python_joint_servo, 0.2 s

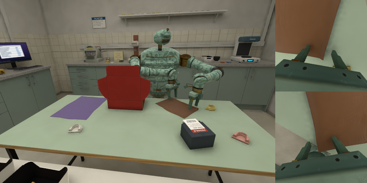R joints 95 -6 -98 103 102 -96 95, 353 123 28, 11 13 -99, 70 -72 -1, 71. L joints 80 51 -74 100 118 -111 -52, 501 259 26, -7 -7 -100, -70 71 -1, 72. Torso joints 248. Base. Camera 1446 -8 487, -92 -15 -35, -15 99 -2
right.servo_j([1.653, -0.097, -1.706, 1.796, 1.783, -1.675, 1.664])
right.gripper.move(0.071)
left.servo_j([1.393, 0.889, -1.285, 1.754, 2.060, -1.936, -0.908])
left.gripper.move(0.072)
torso.move(0.248)
base.move(0.000, 0.000, 0.000)

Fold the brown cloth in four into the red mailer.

right.servo_j([1.652, -0.096, -1.706, 1.797, 1.782, -1.674, 1.663])
right.gripper.move(0.078)
left.servo_j([1.396, 0.887, -1.287, 1.752, 2.062, -1.940, -0.905])
left.gripper.move(0.078)
